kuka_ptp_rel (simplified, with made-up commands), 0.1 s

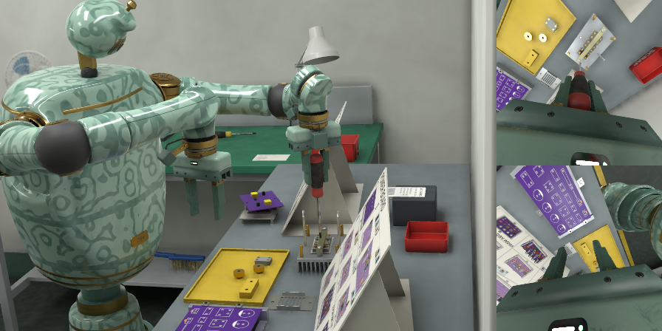R joints 108 28 -92 110 -115 110 -44, 418 -83 244, -1 0 -100, -100 1 1, 50. L joints 85 39 -65 96 136 -140 -116, 506 218 229, -1 0 -100, 68 74 0, 29. Torso joints 334. Base. Camera 1280 -1210 754, -53 80 -29, 84 53 -8

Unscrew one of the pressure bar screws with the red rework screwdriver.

L: PTP_REL {A1 -0.01, A2 0.13, A3 0.02, A4 0.12, A5 0.03, A6 0.01, A7 -0.02}
L: GRIP(19.4)
